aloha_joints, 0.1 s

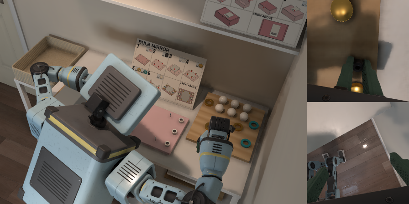R joints 44 117 16 112 125 -102 27, 365 -432 268, 0 0 -100, 0 -100 0, 110. L joints 121 66 -87 134 88 -91 67, 391 271 24, 1 1 -100, -2 -100 -1, 16. Torso joints 283. Base. Camera -417 -737 1470, 53 42 -74, 64 -77 2
[2.115, 1.150, -1.524, 2.341, 1.532, -1.584, 1.172, 0.15, 0.762, 2.036, 0.279, 1.950, 2.174, -1.772, 0.474, 1.00, 0.283, 0.000, 0.000, 0.000]

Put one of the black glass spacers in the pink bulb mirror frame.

[2.150, 1.148, -1.519, 2.341, 1.568, -1.600, 1.174, 0.00, 0.763, 2.036, 0.280, 1.949, 2.175, -1.773, 0.473, 1.00, 0.283, 0.000, 0.000, 0.000]
